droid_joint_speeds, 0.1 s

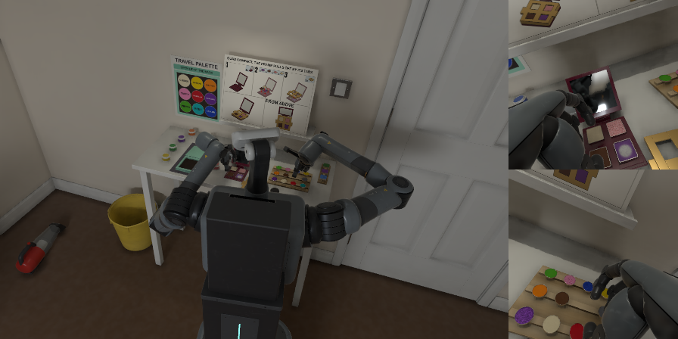R joints 65 71 -57 111 -119 71 -99, 569 -131 76, 5 25 -97, 95 -32 -3, 18, tips 18 23 108, 26 70 109, 6 44 74, -13 40 67. L joints 22 29 -11 119 37 -88 40, 580 162 57, -4 -35 -94, -100 4 3, 24, tips 17 -20 108, 27 -79 112, 6 -44 75, -13 -40 67. Torso joints 480. Base. Camera -677 -52 1021, 79 7 -61, 13 -99 6

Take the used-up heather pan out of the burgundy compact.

[-0.21, 0.26, 0.05, -0.47, 0.33, -0.48, -0.63, 0.81, 0.000, 0.000, 0.000, 0.000, 0.000, 0.000, 0.000, 0.000, 0.000, 0.000, 0.000, 0.000, -0.02, -0.07, -0.17, -0.02, -0.15, 0.03, 0.12, 0.81, 0.000, 0.000, 0.000, 0.003, -0.015, 0.014, 0.000, 0.000, 0.000, 0.000, 0.000, 0.000, 0.001, 0.000, 0.000, 0.00]
